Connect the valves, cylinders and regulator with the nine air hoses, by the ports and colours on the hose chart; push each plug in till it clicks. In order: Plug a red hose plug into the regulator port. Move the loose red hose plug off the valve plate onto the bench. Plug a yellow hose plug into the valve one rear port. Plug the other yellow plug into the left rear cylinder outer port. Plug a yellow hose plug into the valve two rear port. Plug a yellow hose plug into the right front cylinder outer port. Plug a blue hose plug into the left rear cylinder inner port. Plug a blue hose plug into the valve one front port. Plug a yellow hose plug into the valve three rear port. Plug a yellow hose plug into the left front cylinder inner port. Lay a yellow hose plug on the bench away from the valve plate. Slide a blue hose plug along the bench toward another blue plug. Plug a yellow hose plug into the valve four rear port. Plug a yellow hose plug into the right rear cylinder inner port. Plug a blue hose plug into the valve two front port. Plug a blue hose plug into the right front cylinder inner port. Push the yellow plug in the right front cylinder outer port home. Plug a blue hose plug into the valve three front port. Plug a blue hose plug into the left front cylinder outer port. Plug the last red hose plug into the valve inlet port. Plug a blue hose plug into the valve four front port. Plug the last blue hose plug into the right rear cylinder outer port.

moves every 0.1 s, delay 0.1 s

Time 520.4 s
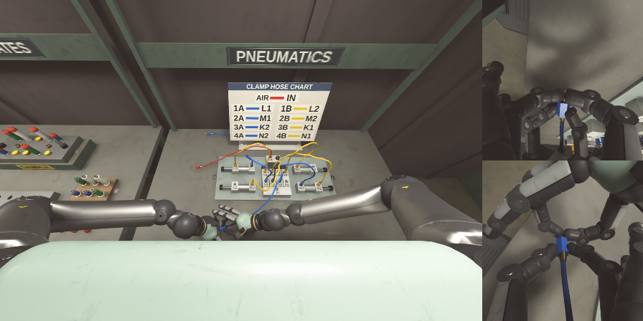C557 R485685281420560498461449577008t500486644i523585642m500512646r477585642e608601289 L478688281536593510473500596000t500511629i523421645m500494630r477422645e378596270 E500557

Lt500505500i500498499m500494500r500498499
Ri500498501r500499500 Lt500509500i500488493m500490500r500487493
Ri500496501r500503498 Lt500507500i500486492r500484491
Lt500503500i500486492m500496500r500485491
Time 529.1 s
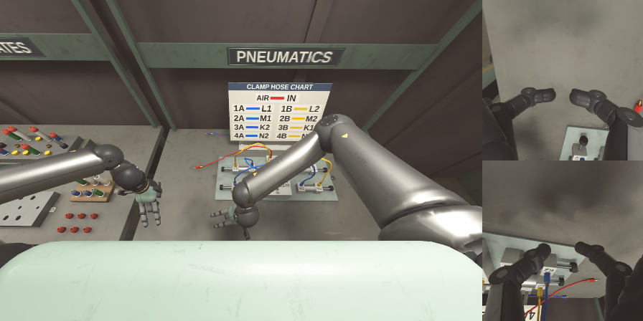C557 R497682296484595528408496462030t500475645i523602629m500523646r477602630e561578319 L412672307501600500492500600015t500517629i523397629m500484630r477402634e363566264 E500557

hold
R501499499
hold
R507496497496503504500 L505502508
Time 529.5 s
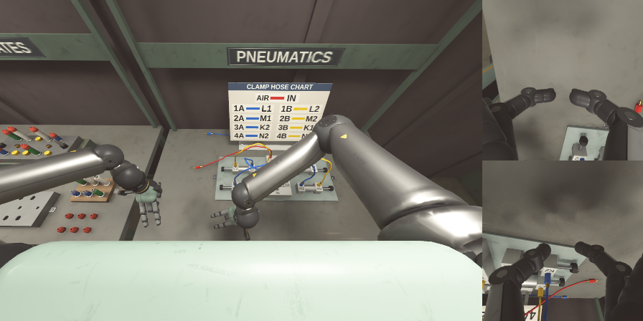C557 R497682296484595528408496462030t500475645i523602629m500523646r477602629e561578319 L412672307501600500492500600015t500517629i523397629m500484630r477402634e363566264 E500557

R517489495488510512500 L513507526500498500500
R526483495481515518500 L521510540499496500500
R529479496478516520500 L525511545498496501500
R528476497477515519500e584481470 L523512543498496501500
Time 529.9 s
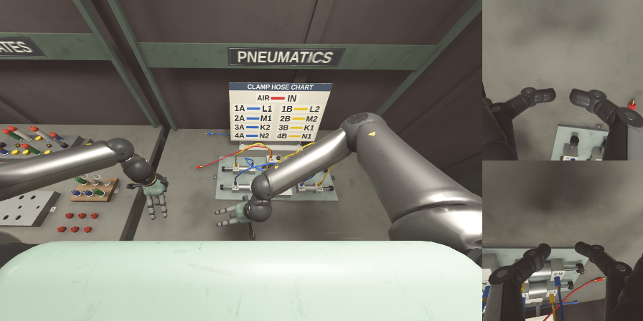C557 R504678294474595515405478476030t500476645i523602629m500523646r477602629e584575318 L417675318501600499489501599015t500517629i523397629m500484630r477402633e369571274 E500557

R527472496476515518500e574478465 L520512542499496500500
R526468498474515516500 L518512541500496500500
R528465500473514514500 L519512541500496500500
R530461502472513512500 L521512542499496500500
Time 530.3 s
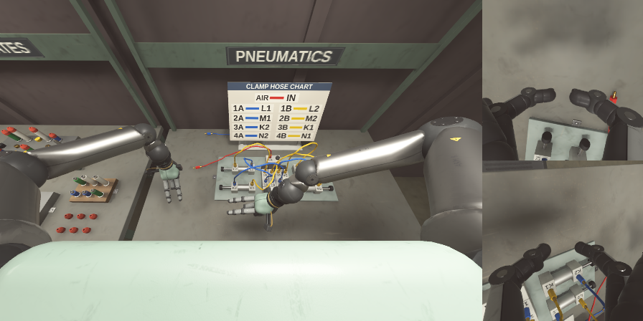C557 R513666293451587491413452511030t500476645i523602629m500523646r477602629e614566303 L424680336501600496483504598015t500517629i523397629m500484630r477402633e380577289 E500557

R533458504471512511500 L521512544499496500500
R534456505471510509500 L521512543499497500500
R534454505473508507500e520480475 L521512543499497500500
R532454505478506505500 L515508532500497501500
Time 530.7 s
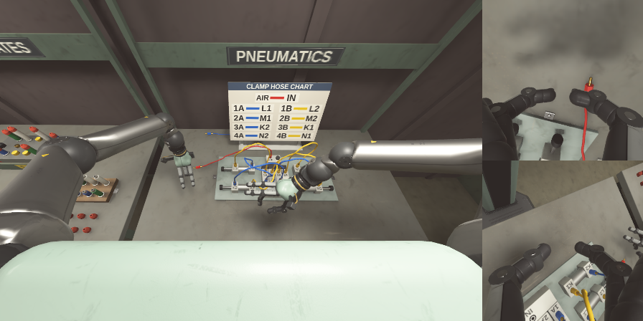C557 R527648294435569469426452546030t500476645i523602629m500523646r477602629e632557287 L433686355502600493478507597015t500517629i523397629m500484630r477402633e400582303 E500557

R532453505483504503500 L507503515
R532453504489502502500 L500499502501499500500
R531452504
R523463502498500500500
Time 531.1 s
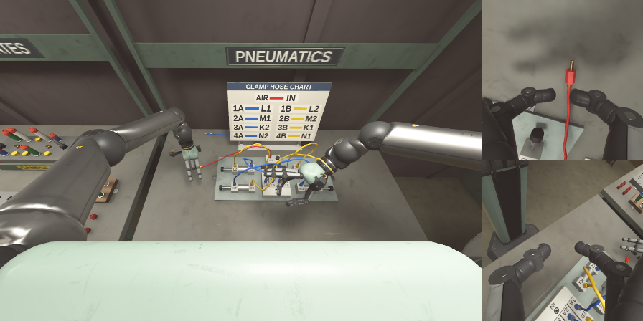C557 R540629297429557458432461562030t500476645i523602629m500523646r477602629e638550275 L437689364502600493475508597015t500517629i523397629m500484630r477402633e411583309 E500557

R511483501
R503496501
hold
L499500499
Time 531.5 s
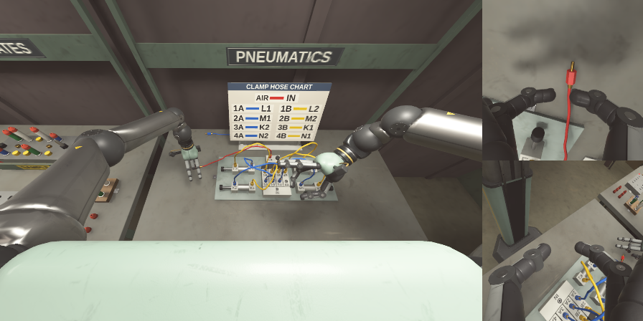C557 R547619298429556457432462563030t500476645i523602629m500523646r477602629e641548270 L437688364502600493475507597015t500517629i523397629m500484630r477402633e411583309 E500557

hold
hold
R498499498 L498499497
R498499498 L497500497
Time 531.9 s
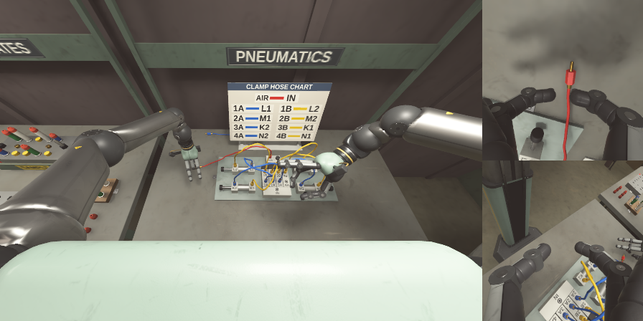C557 R547619298429556457432462563030t500476645i523602629m500523646r477602629e641548270 L437689364502600493475507597015t500517629i523397629m500484630r477402633e411583309 E500557

L498500498
hold
hold
L494517502
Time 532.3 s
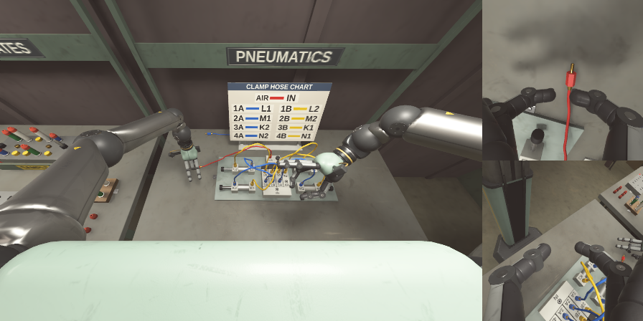C557 R547619298429556457432462563030t500476645i523602629m500523646r477602629e641548270 L437689364502600493475507597015t500517629i523397629m500484630r477402633e411583309 E500557

L488533504500499500500
L490531503
L496519502
L499513499
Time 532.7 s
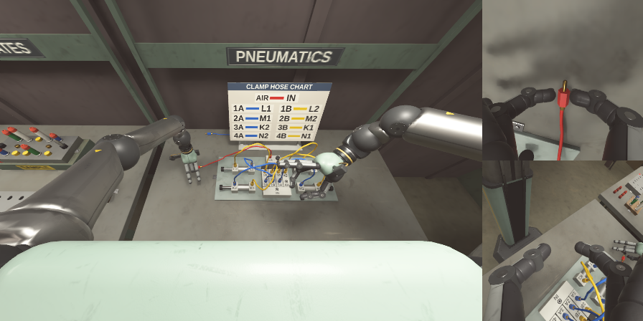C557 R547619298429556457432462563030t500476645i523602629m500523646r477602629e641548270 L433700365502600493474508596015t500517629i523397629m500484630r477402633e419588309 E500557

L499511498
L499506498
hold
hold
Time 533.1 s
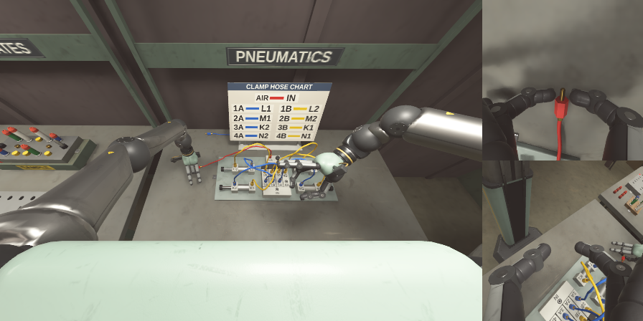C557 R547619298429556457432462563030t500476645i523602629m500523646r477602629e641548270 L433704366502600493474507596015t500517629i523397629m500484630r477402633e425591310 E500557

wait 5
Rr500489508 Lt500500499
Rr500482513
Rr500482512
Rr500481510
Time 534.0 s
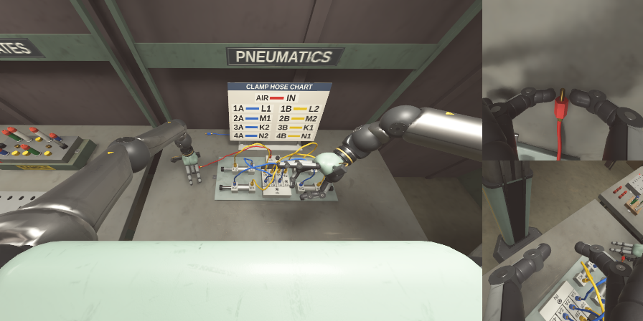C557 R547619298429556457432462563030t500476645i523602629m500523646r477594636e641548270 L433704366502600493474507596015t500517629i523397629m500484630r477402633e425591310 E500557

Rr500480509
Rr500480508 Lt500500501
Rr500483505
hold
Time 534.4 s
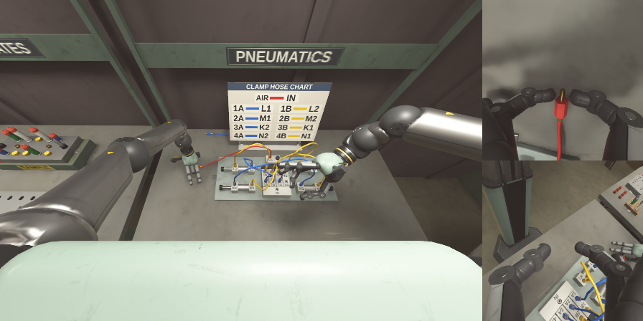C557 R547619298429556457432462563030t500476645i523602629m500523646r477570648e641548270 L433704366502600493474507596015t500517628i523397629m500484630r477402633e425591310 E500557

Rr500492501
Rr500493500
Rr500493500
Rr500493500
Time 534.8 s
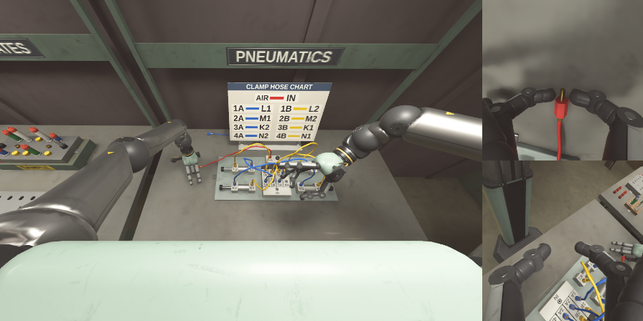C557 R547619298429556457432462563030t500476645i523602629m500523646r477557651e641548270 L433704366502600493474507596015t500517629i523397629m500484630r477402633e425591310 E500557

Rr500493499
Rr500494499
R499499499r500494499
R499499500r500494498
Rr500494498
Rr500494498
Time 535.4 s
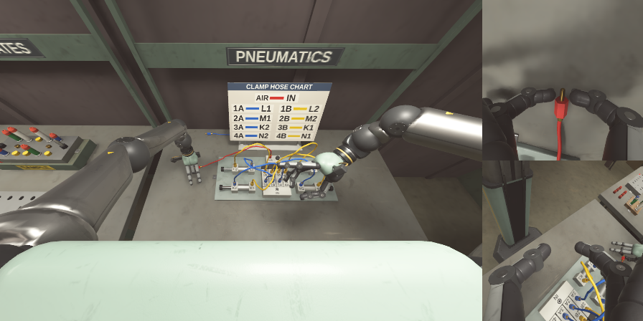C557 R547619298429556457432462563030t500476645i523602629m500523646r477545649e641548270 L433704366502600493474507596015t500517629i523397629m500484630r477402633e425591310 E500557

Rr500495498
Rr500497499
Lt500496500m500503501
Lt500495500m500504501
Lm500505501
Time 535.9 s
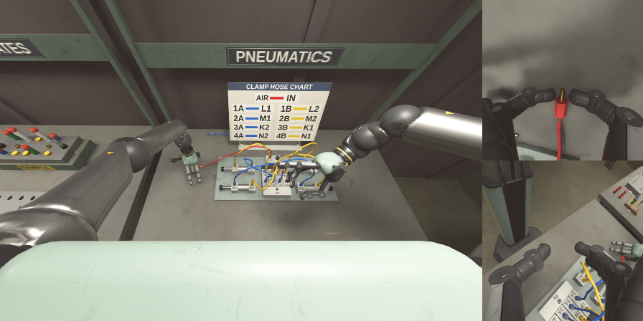C557 R547619298429556457432462563030t500476645i523602629m500523646r477538647e641548270 L433704366502600493474507596012t500516629i523397629m500486631r477402633e425591310 E500557

Lt500496500m500505500
Lt500496500m500506500
Lm500506500
Lt500501499m500501499
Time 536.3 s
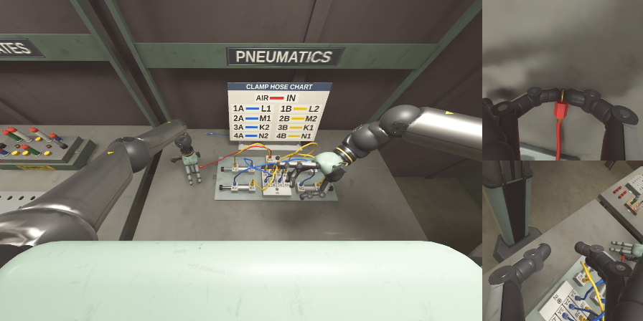C557 R547619298429556457432462563030t500476645i523602629m500523646r477538647e641548270 L433704366502600493474507596003t500511630i523397629m500491632r477402633e425591310 E500557

Lt500494495i500503503m500512491r500497497
L500499498t500487490i500506505m500522482r500499500
Lt500482486i500506505m500527476r500503502
L501493497i500506505m500525480r500505504
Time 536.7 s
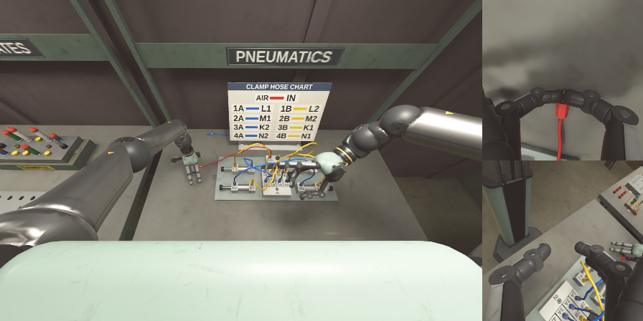C557 R547619298429556457432462563030t500476645i523602629m500523646r477538647e641548270 L433704366502600493474507596000t500510627i523401632m500494629r477403634e425591310 E500557

L501484497t500483489i500506505r500507505
L503474497501500501500t500485490i500507505m500524482r500507505
L508467497502500503500t500487491i500506504m500521484r500504503
L513461496502501504500t500489493i500503502m500519487r500503502
